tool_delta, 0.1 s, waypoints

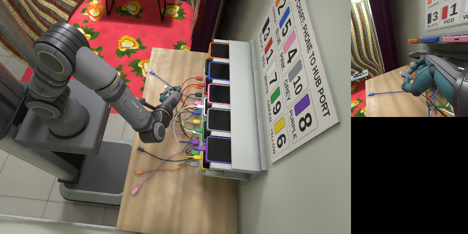R 2 668 458, -22 56 80, 88 -24 41, 3, tips 15 27 90, 15 48 92, 6 38 53. Base. Camera 832, 4 89 46, 100 -4 0

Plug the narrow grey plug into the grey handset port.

R477541444445520516497t500507497i501493496m500500501 B501500500
